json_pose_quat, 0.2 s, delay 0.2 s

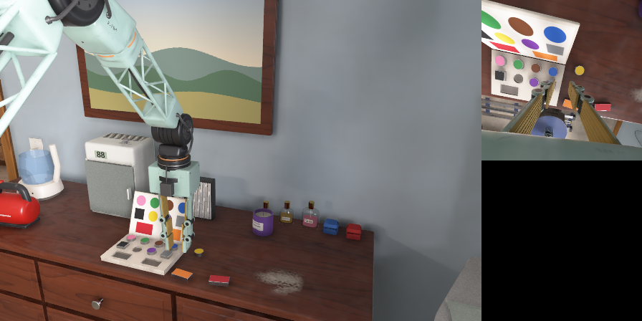R 880 4 65, 0 0 -100, 7 -100 0, 39. Camera 13 -477 660, 89 30 -33, 32 -95 1
{"arm": {"position": [0.880, 0.004, 0.065], "rotation": [0.002, -0.999, -0.033, 0.001], "gripper": 0.039}}

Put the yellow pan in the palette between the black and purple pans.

{"arm": {"position": [0.924, -0.038, 0.054], "rotation": [-0.002, -0.998, -0.063, 0.000]}}
